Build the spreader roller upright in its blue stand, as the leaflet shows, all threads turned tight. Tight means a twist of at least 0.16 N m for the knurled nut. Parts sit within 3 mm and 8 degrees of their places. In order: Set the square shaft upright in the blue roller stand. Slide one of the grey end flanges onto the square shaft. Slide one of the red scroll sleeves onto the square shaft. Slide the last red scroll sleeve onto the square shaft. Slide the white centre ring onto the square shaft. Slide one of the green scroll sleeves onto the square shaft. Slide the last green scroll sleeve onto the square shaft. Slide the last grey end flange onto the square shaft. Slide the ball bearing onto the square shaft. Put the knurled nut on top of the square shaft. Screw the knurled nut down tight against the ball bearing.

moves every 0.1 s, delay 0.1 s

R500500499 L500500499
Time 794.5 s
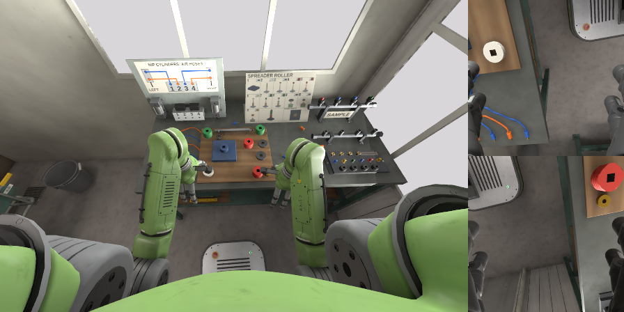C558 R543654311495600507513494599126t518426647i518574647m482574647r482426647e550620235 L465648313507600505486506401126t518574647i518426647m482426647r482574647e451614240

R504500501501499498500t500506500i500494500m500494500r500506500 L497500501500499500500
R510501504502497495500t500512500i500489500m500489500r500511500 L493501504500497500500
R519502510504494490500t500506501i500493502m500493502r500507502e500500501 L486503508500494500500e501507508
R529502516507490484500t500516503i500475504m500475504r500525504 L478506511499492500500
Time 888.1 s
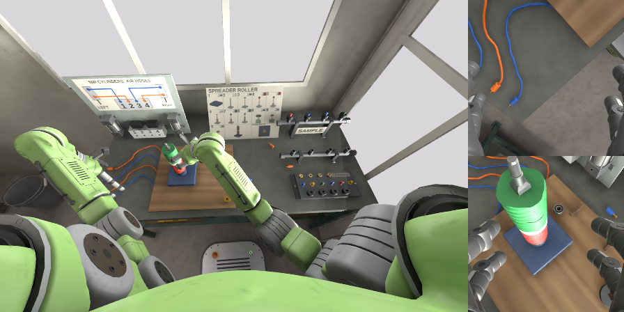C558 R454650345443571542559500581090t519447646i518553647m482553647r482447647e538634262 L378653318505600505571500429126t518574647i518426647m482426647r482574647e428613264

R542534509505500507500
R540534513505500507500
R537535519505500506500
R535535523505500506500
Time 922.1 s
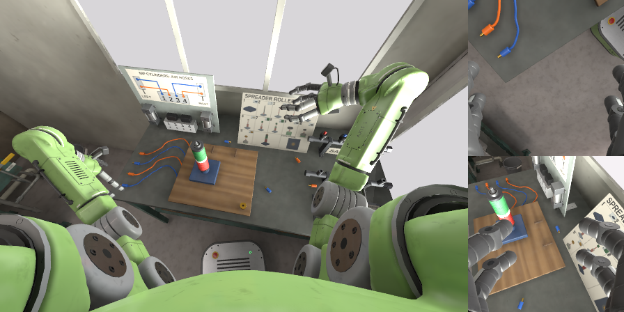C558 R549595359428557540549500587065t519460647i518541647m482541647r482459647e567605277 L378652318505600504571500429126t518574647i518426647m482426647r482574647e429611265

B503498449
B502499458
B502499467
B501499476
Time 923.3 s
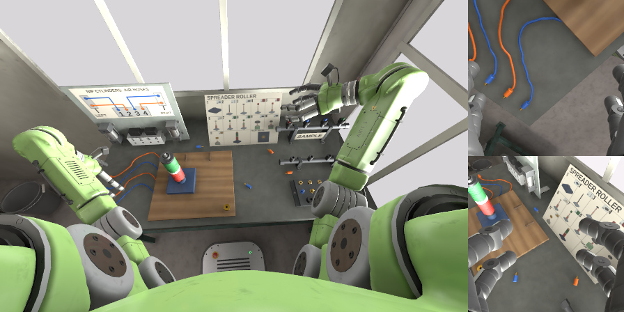C558 R549595359428557540549500587065t519460647i518541647m482541647r482459647e566605279 L378652318505600505571500429126t518574647i518426647m482426647r482574647e428611263

R493511492500496500500
R487520487500492500500
R483528482500489500500
R479534479500487500500
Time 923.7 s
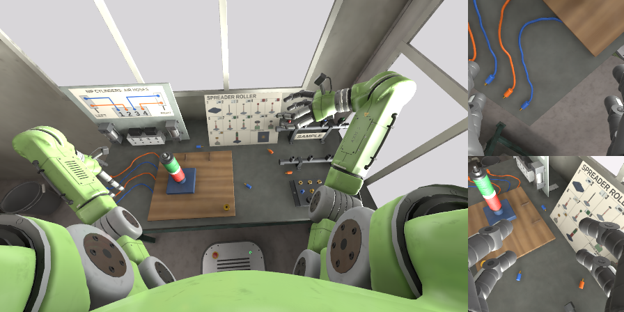C558 R543604354424557532539500592065t519460647i518541647m482541647r482459647e563609275 L378652318505600505571500429126t518574647i518426647m482426647r482574647e428611263

R477538477500486499500
R476540476500485499500
R476540477499485500500
R476540477499485500500
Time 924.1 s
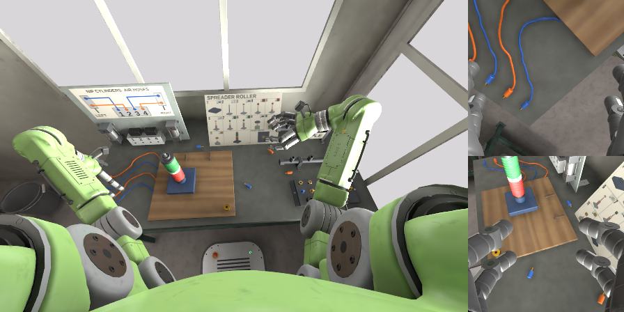C558 R534619345420558517521499598065t519460647i518541647m482541647r482459647e559613269 L378652318505600505571500429126t518574647i518426647m482426647r482574647e428611263

R476540477500485500500
R476539476500485500500
R476539476500487499500
R476539476500489499500
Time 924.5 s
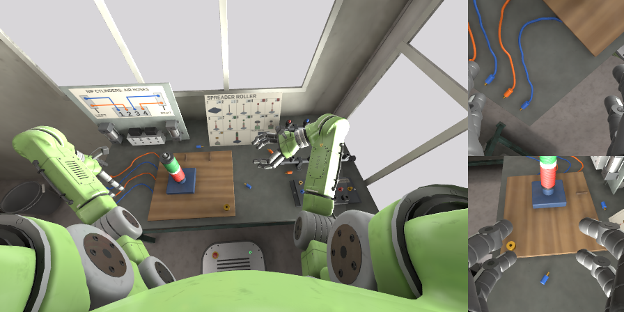C558 R521639333419558497497500600065t519460647i518541647m482541647r482459647e554621262 L378652318505600505571500429126t518574647i518426647m482426647r482574647e428611263

R476539476500492500500
R476540476500494500500
R476540476500495500500
R476539476500496500500
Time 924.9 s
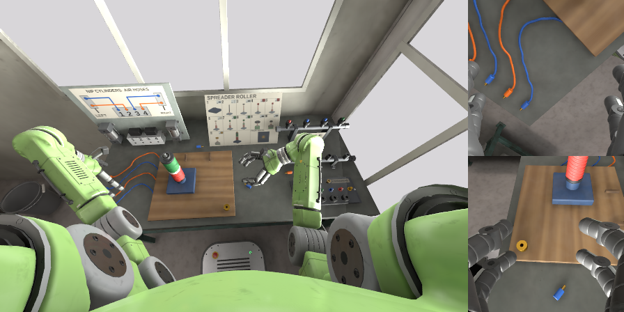C558 R512654324419558489487500599065t519460647i518541647m482541647r482459647e551627256 L378652318505600505571500429126t518574647i518426647m482426647r482574647e428611263

R476539475500496500500
R476540475500496500500
R477540476500496500500
R478539477500497500500
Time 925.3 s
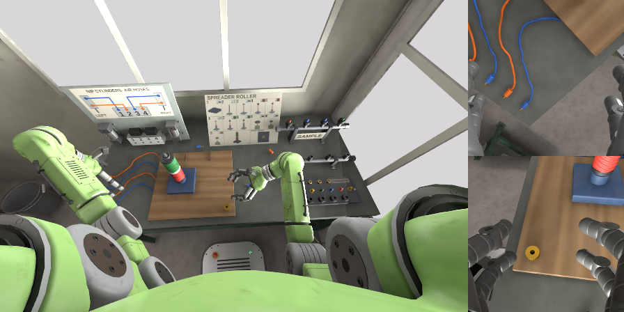C558 R500674313421558483480500598065t519460647i518541647m482541647r482459647e550634246 L378652318505600505571500429126t518574647i518426647m482426647r482574647e428611264

R479538478500497500500
R483536482500497500500
R488531488501498500500
R494522493501499500500
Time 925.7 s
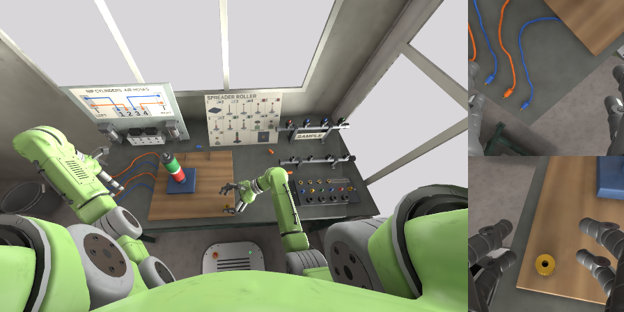C558 R492690305421559480475500597065t519460647i518541647m482541647r482459647e551638243 L378652318505600505571500429126t518574647i518426647m482426647r482574647e428611264

R498513496500499500500
R500505499
hold
hold
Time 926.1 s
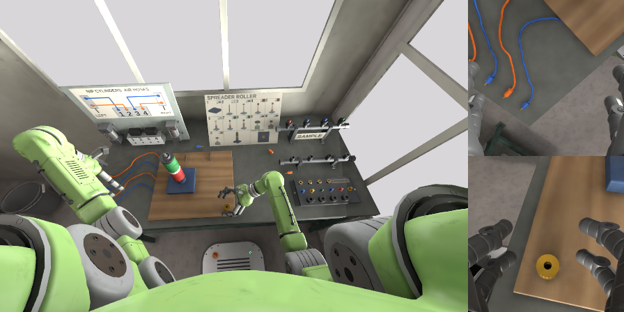C558 R491694304422559479474500597065t519460647i518541647m482541647r482459647e551638243 L378652318505600505571500429126t518574647i518426647m482426647r482574647e428611264

hold
hold
R501506500t500503500i500497500m500497500r500503500e500495504
R502512500t500508500i500492500m500492500r500508500
R502516500t500512500i500488500m500488500r500512500
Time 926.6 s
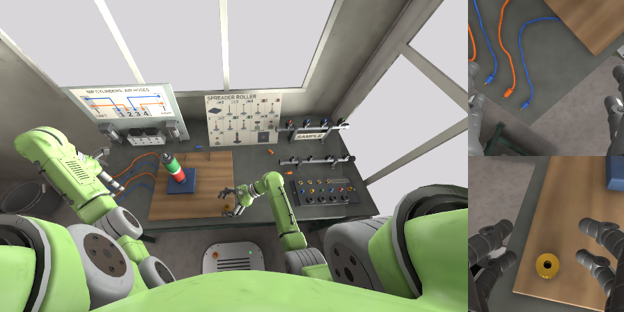C558 R491698304422558479474500597059t519463647i518538647m482538647r482461647e550638245 L378653318505600505571500429126t518574647i518426647m482426647r482574647e428612264

R502517500t500512500i500488500m500488500r500512500
R501514500t500512500i500488500m500488500r500512500
R501509499t500511500i500488500m500488500r500512500
R501504499t500504499i500494499m500494499r500505499
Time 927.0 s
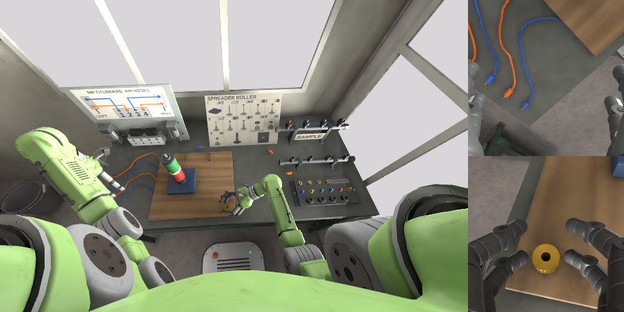C558 R491704304422558479474500597030t519478647i518524647m482524647r482476647e550640246 L378653318505600505571500429126t518574647i518426647m482426647r482574647e428612263

Rt500501500i500498500m500498500r500502500
Rt500501499i500498499m500497499r500503499
Rt500506499i500492498m500491498r500510498
Rt500511497i500485495m500485495r500516495
Rt500511497i500484495m500482494r500518494
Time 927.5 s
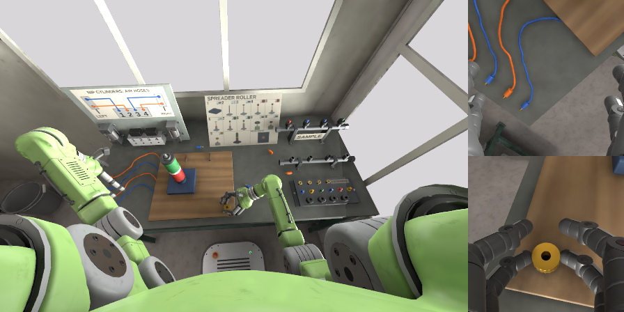C558 R491704305422559479474500597018t519483646i518517645m482521646r482479647e550640246 L378653318505600505571500429126t518574647i518426647m482426647r482574647e428612264

Ri500489496m500483494
Rt500493503i500510504m500498500r500503500
R500499499i500513505
R500496499m500497500r500504500
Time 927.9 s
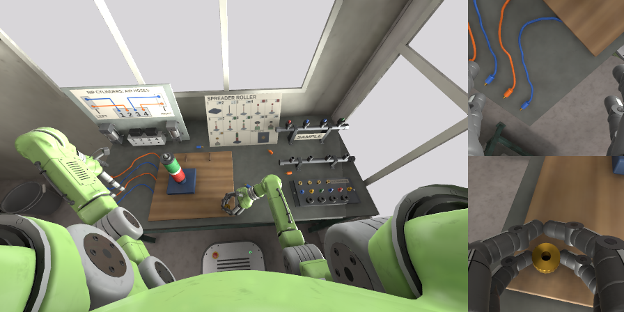C558 R491704305422559479474500597007t519487645i518510644m482521647r482479647e550640246 L378653318505600505571500429126t518574647i518426647m482426647r482574647e428612263

R500491499
R496482502m500495499r500506499
R490473505
R483466509500501500500m500494499r500507498
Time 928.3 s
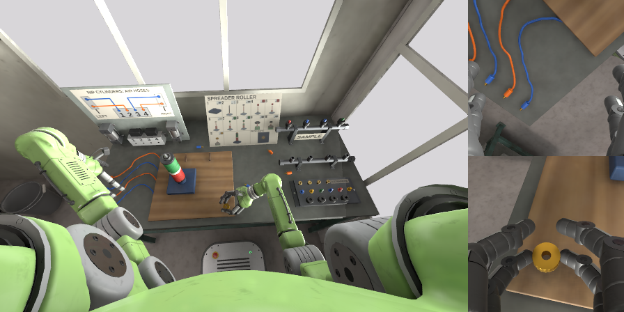C558 R490698306422559479474500597020t519482647i518518647m482521647r482479648e550638246 L378653318505600505571500429126t518574647i518426647m482426647r482574647e428612263

R478462512
R474460514500501500500m500493499r500507498
R472458516500501501500m500492498r500508498
R472458516500501501500r500508497
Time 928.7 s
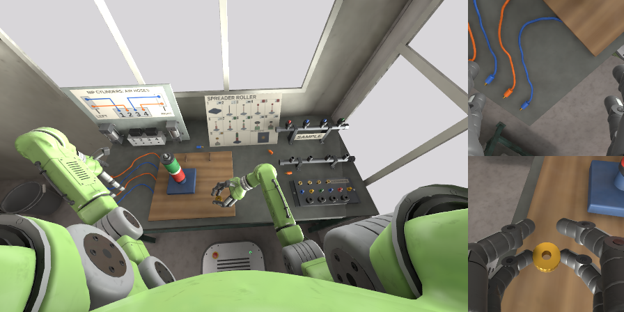C558 R481684311422559480476500597020t519482647i518518647m482521648r482479648e550636249 L378653318505600505571500429126t518574647i518426647m482426647r482574647e428612264

R472458516500501501500m500491498r500509497
R472458515500501501500m500491497
R473458515500501500500r500509497
R473459515500502500500m500490497r500510497
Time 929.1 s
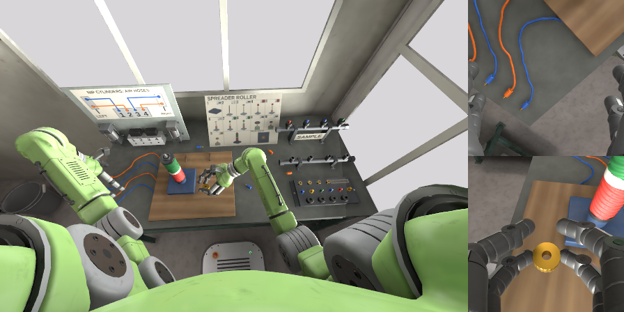C558 R468666318421559482477500597020t519482647i518518647m482521648r482479647e546633258 L378653318505600505571500429126t518574647i518426647m482426647r482574647e428612263

R472458516m500490497
R473458516500501501500m500489496
R473459515500501501500r500511496
R472461515500502500500e480487526 Le500499500
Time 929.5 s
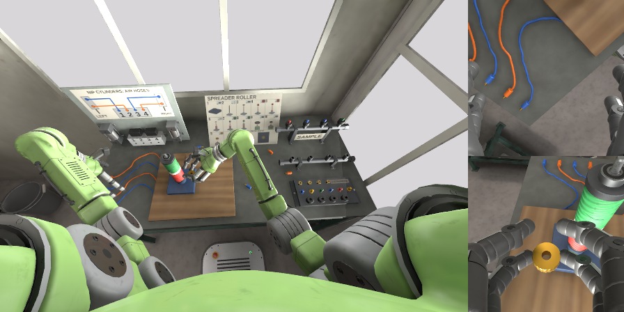C558 R455648325421559483479501598020t519482647i518518647m482521647r482479647e539627268 L378653318505600505571500429126t518574647i518426647m482426647r482574647e428612263

R472464516501502500500m500489496r500512496
R472472516m500488496
R472483515r500513496
R474494514500502501500
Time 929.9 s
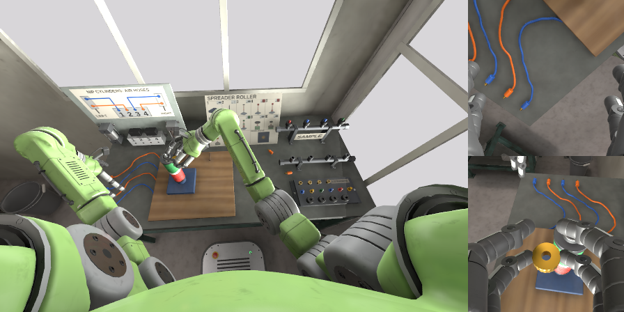C558 R441632333421559484481500598020t519482647i518518647m482520647r482479647e528619282 L378653318505600505571500429126t518574647i518426647m482426647r482574647e429612263

R477501513m500487496r500513495
R484504509r500514495
R491503506
R497502502m500486495r500514495
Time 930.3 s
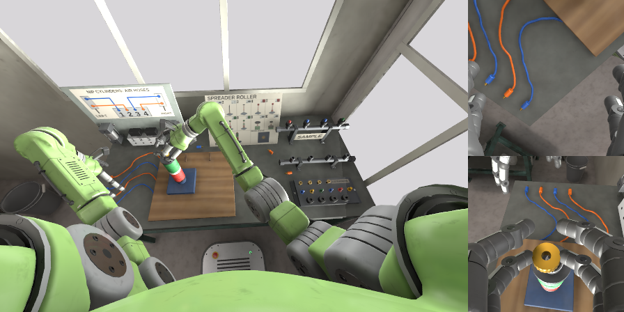C558 R432632338420559485482501598020t519482647i518518647m482520647r482480647e524616286 L378653318505600505571500429126t518574647i518426647m482426647r482574647e429612263

Rr500515495
hold
Rm500485495
Rr500516495
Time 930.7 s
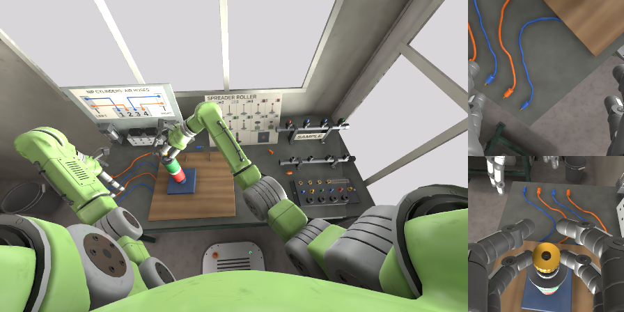C558 R431633339420558486482500598020t519482647i518518647m482520647r482480647e523616286 L378653318505600505571500429126t518574647i518426647m482426647r482574647e429611263

Rr500516494
Rm500484495
R502499499r500517494
Rm500484494
R502499499m500483494
Rr500518494
hold
R501500499m500482494
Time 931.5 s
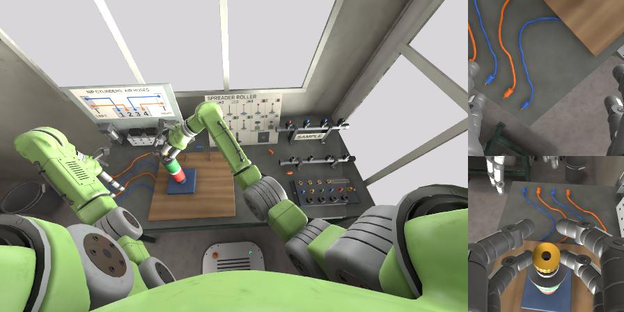C558 R431633339420558486483500598020t519482647i518518647m482520647r482480647e523616286 L378653318505600505571500429126t518574647i518426647m482426647r482574647e429611263

R501501499r500519493
R502502498
R502503498
R501504499m500481493
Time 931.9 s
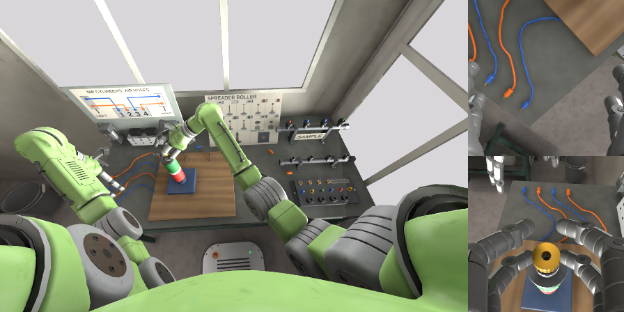C558 R431634339420558486483500598020t519482647i518518647m482520647r482480647e524617286 L378653318505600505571500429126t518574647i518426647m482426647r482574647e429611263

R501504499r500520493
R501504499
R501503499m500480493r500520492
R501502499r500521492
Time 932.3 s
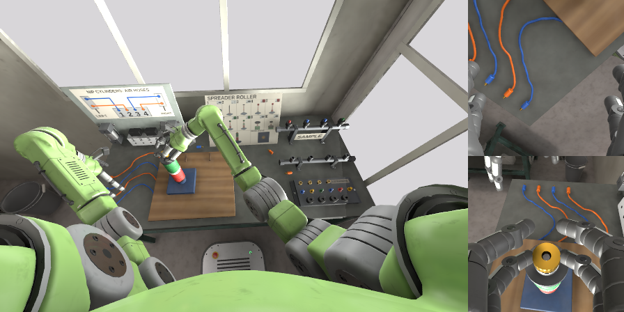C558 R431636339420558486483500598020t519482647i518518647m482520647r482480647e524617286 L378653318505600505571500429126t518574647i518426647m482426647r482574647e429611263

hold
hold
Rt500494500i500504500m500504500r500496500
Rm500503500r500497500
Rt500494500i500504500m500503499r500497499
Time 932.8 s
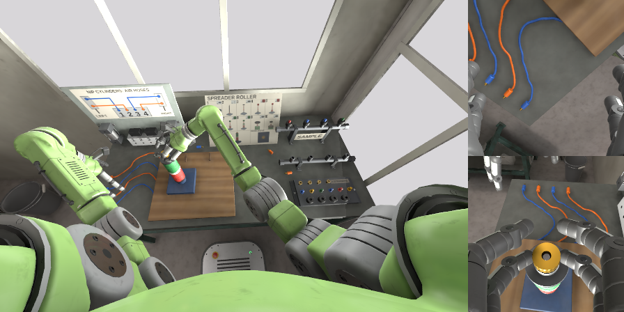C558 R431636339420559486483500598027t519478647i518521647m482522647r482478647e524617286 L378653318505600505571500429126t518574647i518426647m482426647r482574647e428612263

Rt500493500i500504500m500503499r500497499
Rt500493500i500504500m500505500r500495500
Ri500504500m500506501r500494501
Ri500505500m500506501r500494501
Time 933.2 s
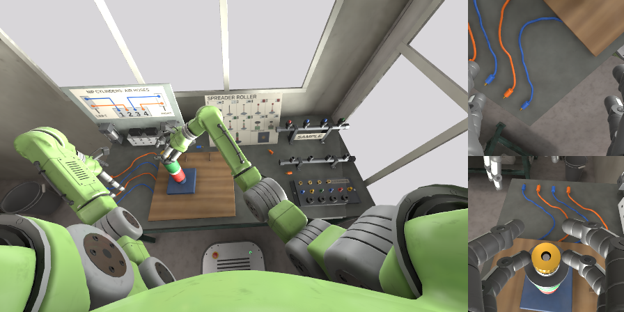C558 R431637339420559486483500598038t519471647i518525647m482526646r482474646e524618286 L378653318505600505571500429126t518574647i518426647m482426647r482574647e429612263

Ri500505500m500504500r500496500
Ri500505500
Ri500503500
hold
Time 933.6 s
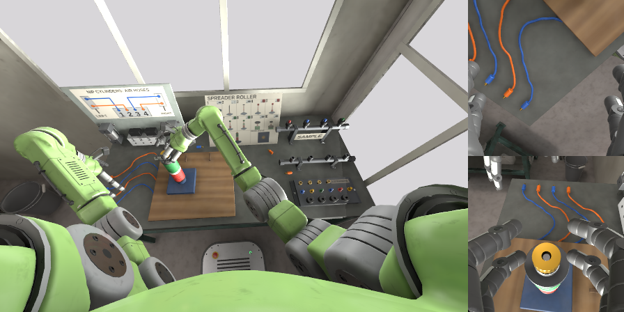C558 R431636339420558486483500598045t519469647i518530647m482530647r482470647e524618286 L378653318505600505571500429126t518574647i518426647m482426647r482574647e429611263

hold
R502499498501500496500t500506500i500495500m500495500r500505500
R502499498502500491500
R501498499503500485500t500506500i500495500m500495500r500505500
R500499500503500480500t500505500i500495500m500495500r500505500
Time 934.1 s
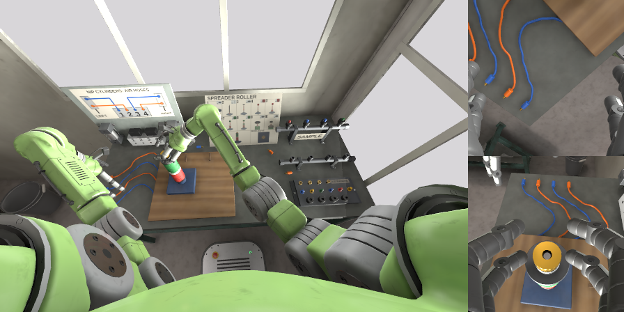C558 R431637339426566487483500598036t519474647i518527647m482527647r482473647e521614287 L378653318505600505571500429126t518574647i518426647m482426647r482574647e428612263

R500498500504500476500i500495500m500495500r500505500
R501499499505500473500t500503499i500496499m500496499r500504499
R501499499506500472500t500507497i500490497m500491497r500509497
R500499499506500472500t500501500i500499500m500499500r500501500
